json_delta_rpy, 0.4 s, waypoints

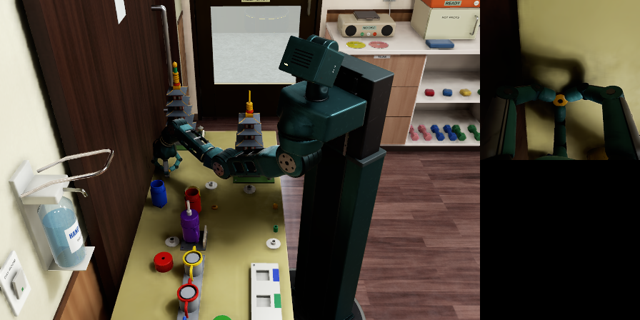R 221 -609 717, 0 0 -100, -51 86 0, 17, tips 0 -17 135, 15 8 136, -15 9 135. Base. Camera 837 769 1808, -48 -67 -57, -81 59 -1

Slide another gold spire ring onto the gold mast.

{"arm": {"position": {"x": -0.1, "y": 0.6, "z": 93.1}, "grip": 0.02, "thumb": {"thumb_x": 0.0, "thumb_y": 3.6, "thumb_z": -2.2}, "index": {"index_x": -6.8, "index_y": -4.1, "index_z": -4.6}, "middle": {"middle_x": 7.5, "middle_y": -3.7, "middle_z": -4.5}}, "base": {"forward": -0.3, "left": 0.0, "turn_left": 0.0}}
